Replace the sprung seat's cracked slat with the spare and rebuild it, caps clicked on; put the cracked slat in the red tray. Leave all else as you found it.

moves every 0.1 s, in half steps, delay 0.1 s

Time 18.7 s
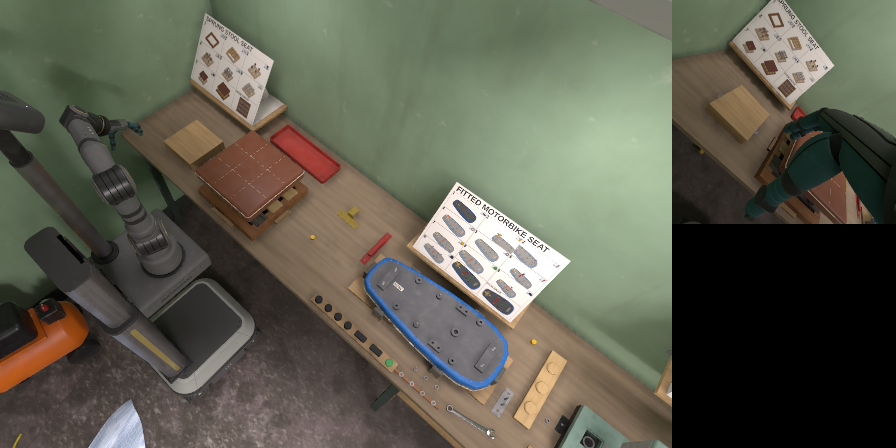C559 R338790503501600500567500574080t513490603i518589604m503590605e370735418

hold
hold
hold
hold
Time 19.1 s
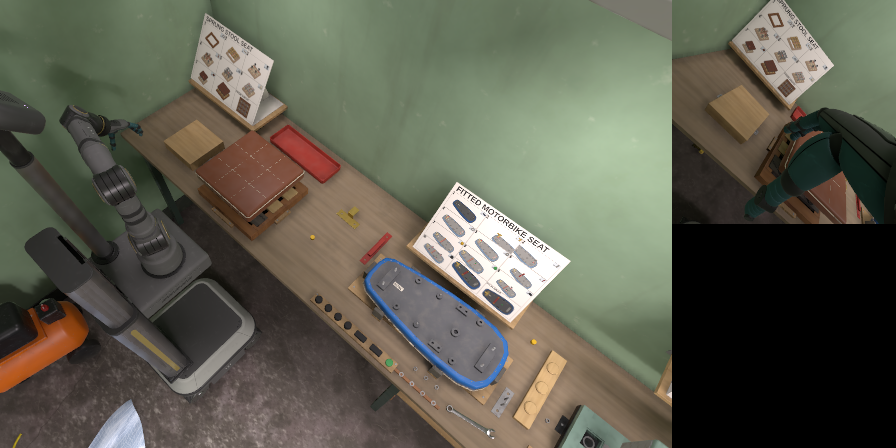C559 R338790503500600500567500574080t513490603i518589604m503590605e369735418

hold
R512502497501504503500t500504501i500496501m500496500
R524506496501508507500t500509503i500495502m500497501
R548512492503514512500t500501500i500499500m500498500
R570516489502520519500t500501500i500499500m500498500
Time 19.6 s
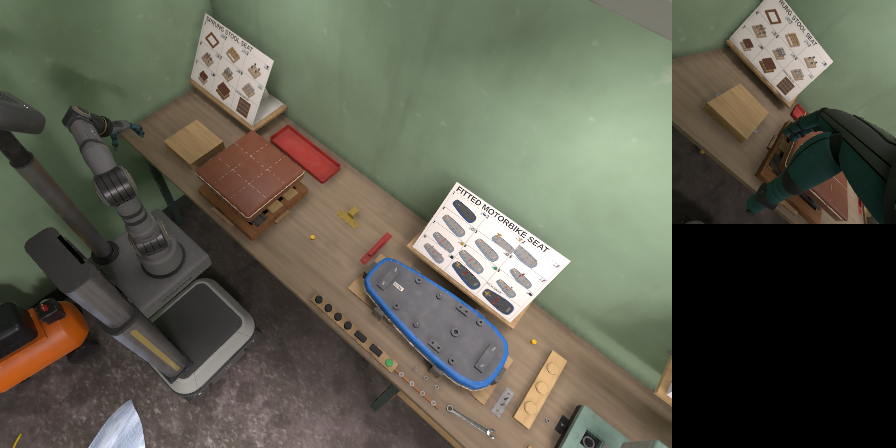C559 R340791502498600500569501572079t513495605i518585605m503587606e370735417

R590520483502526523500t500499500
R603524481504532529500
R608526479504534529500
R610528480503534530500
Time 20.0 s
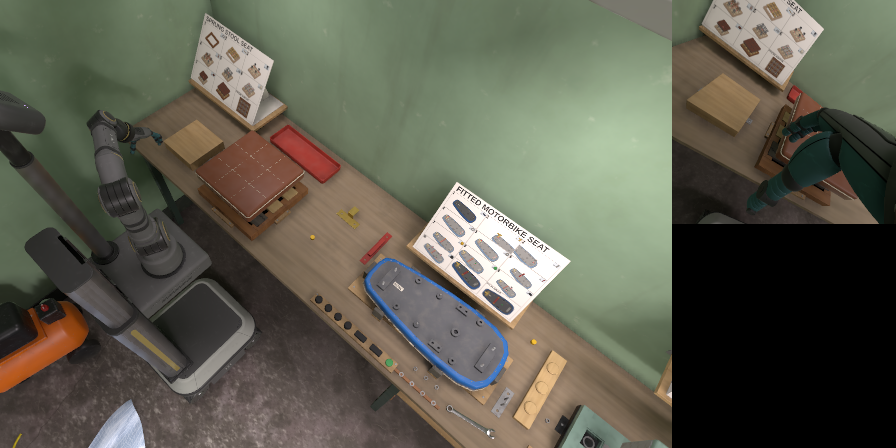C559 R356795500483598504579511560078t513494605i518585605m503585605e375736409

R608528479503534530500
R607528481506534529500i500501500
R608528479504534529500e516510468
R608530479504534529500e514508476
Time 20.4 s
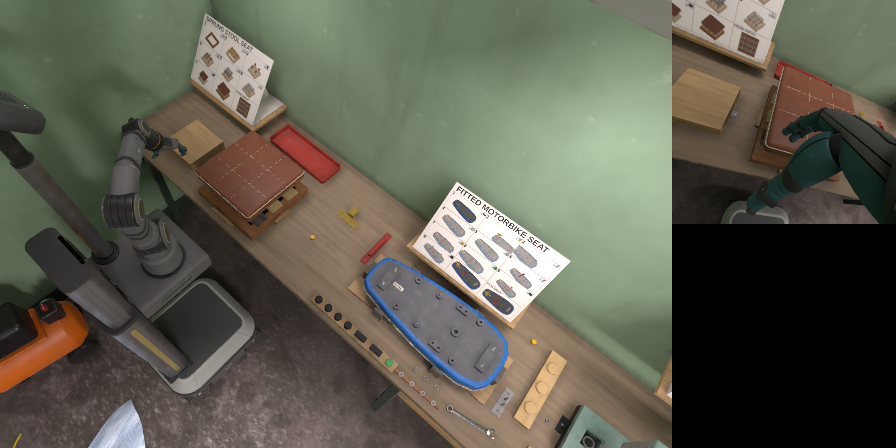C559 R375800496466593512587525543079t513494605i518585605m503585605e378737400

R608530479504534529500e512506484
R608530479504534529500
R608530479504534529500
R607530481504534529500
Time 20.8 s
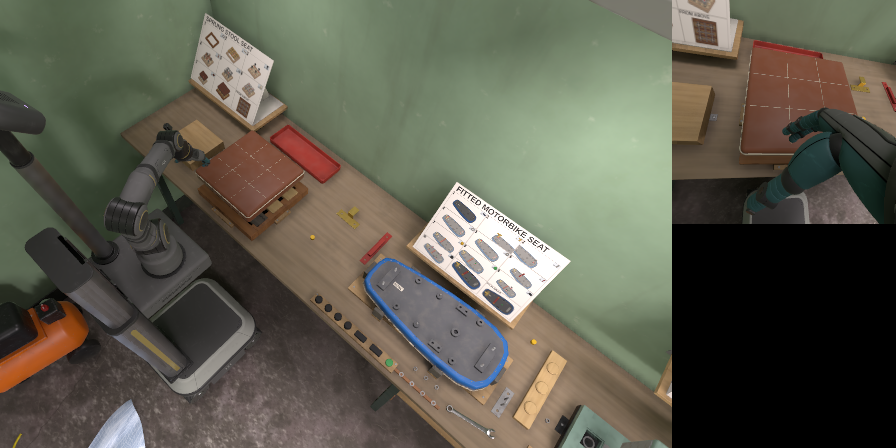C559 R394805493453585523588541525079t513494605i518586605m503585605e381739397

R605530480504534529500
R605530480504534529500
R606530478504534529500e510492543
R605530480504534529500e510492558
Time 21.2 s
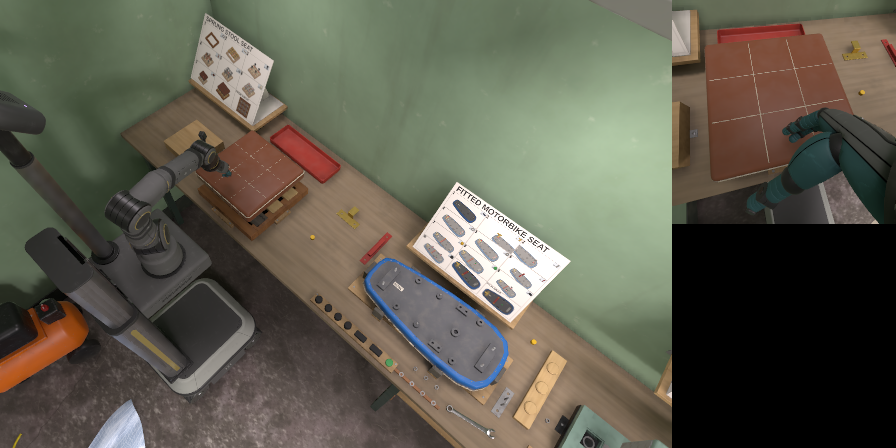C559 R412810489444575536582557508079t513494605i518586605m503585605e381738400

R595528482503532526500
R584526483502530523500
R581520484503528521500e456502665
R590518483506530520500e474526687
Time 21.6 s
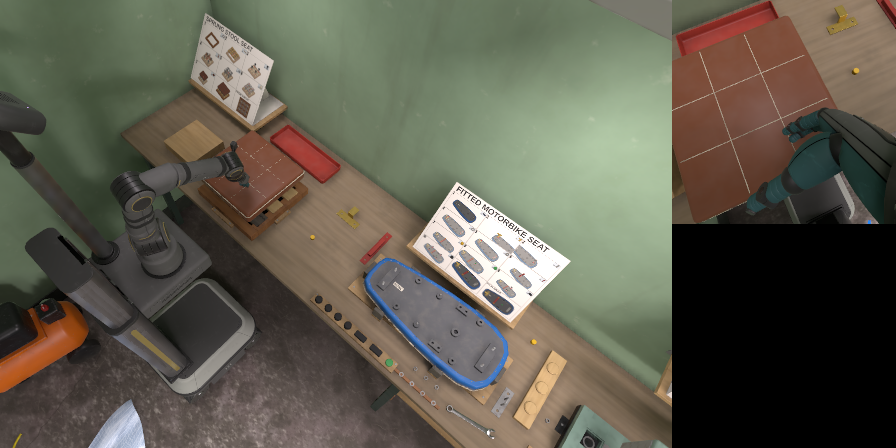C559 R428815486440564548571570494079t513494605i518586605m503585605e382736414

R604526483506532525500
R606532482507534528500
R606534478506534529500
R604532477506534529500
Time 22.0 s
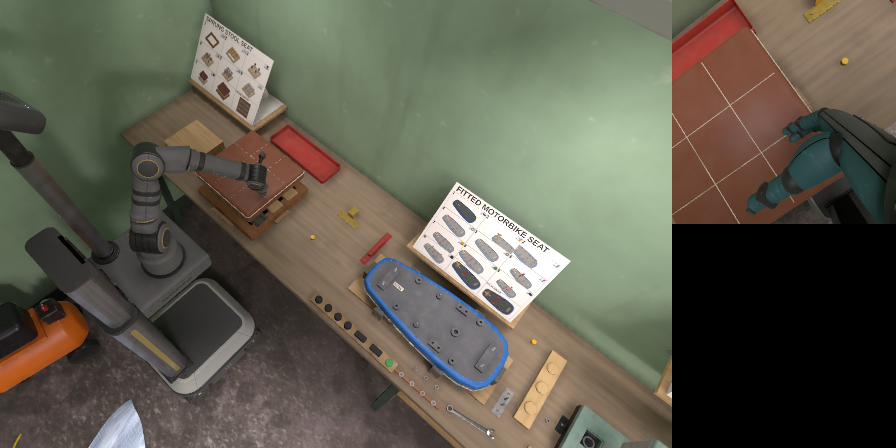C559 R446819483442553562557581484079t513494605i518586605m503585605e383743444

R602532478506536529500
R594536481506536529500
R578542486505532527500
R554556495502524519500
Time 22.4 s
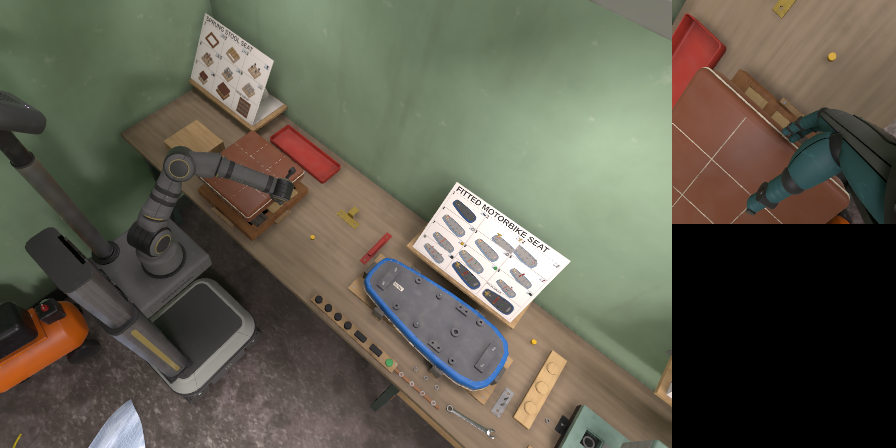C559 R464825480447540575536590477079t513494605i518586605m503585605e401755452

R529564505502514510500
R506564512e519534516
R494554513
R494532508500502500500
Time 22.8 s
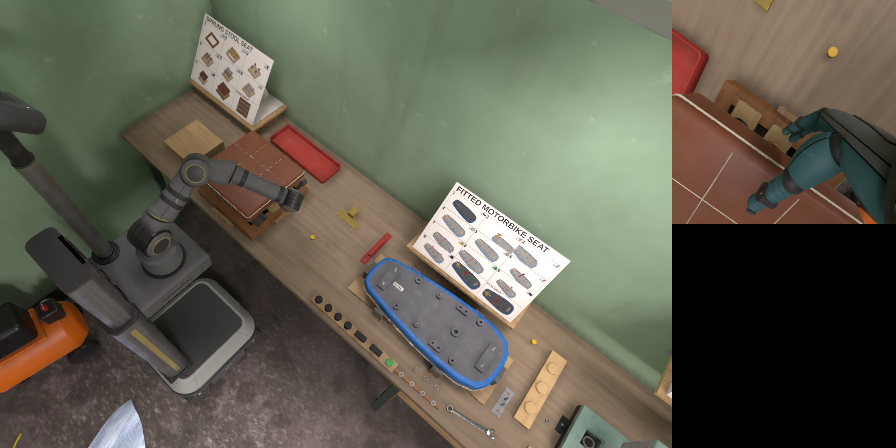C559 R469836481451536579528593475079t513494605i518586605m503585605e410763454

hold
R500502500
hold
hold
R495504502504500506500t500503500i500496500m500497500
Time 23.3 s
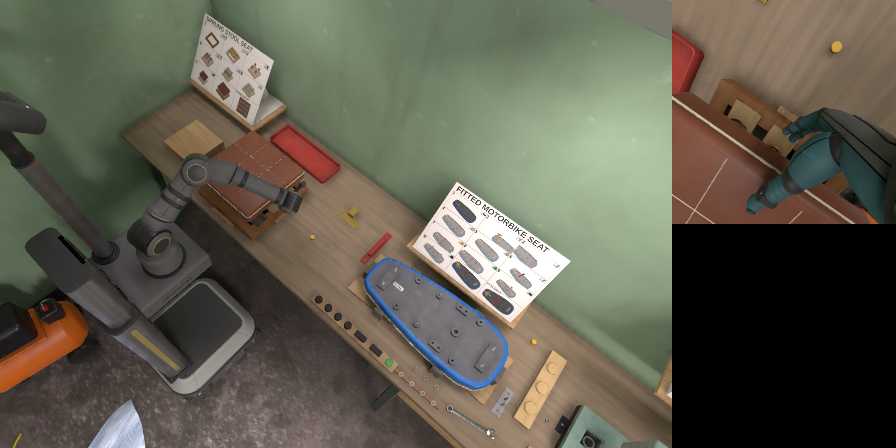C559 R468839482452536580527593475079t513494605i518586605m503585605e410765455

R490508506510500511500t500504501i500497501m500499500
R486512511515500516500t500516502i500490502m500495500
R482512514516498517500t500503500i500497500
R479510516515498516500t500500499i500499499m500496500
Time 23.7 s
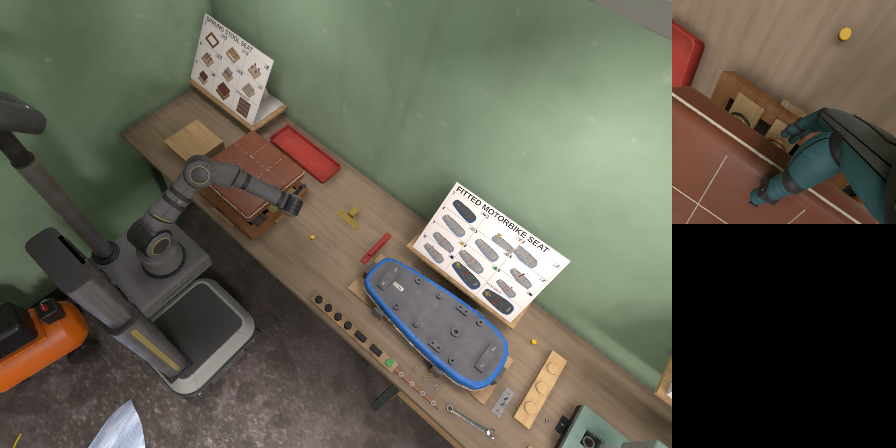C559 R466840483449527582521596481065t513503606i518579607m503581605e412766454

R476508517513500515500t500496498i500502498
R482504514t500499500i500501500
Rt500515501i500491501m500493500
Rt500500499i500499500m500499500
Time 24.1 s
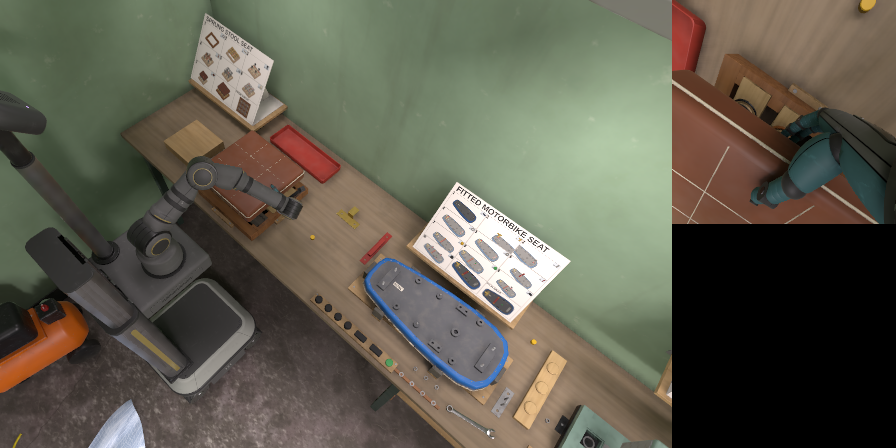C559 R463841486447518583513598488065t513501605i518579606m504579605e414768454

Rt500505500i500497500m500499500
Rt501513499i500492500m500497500
Rt502530495i499480498m500489498
Rt502533493i499479497m500488498
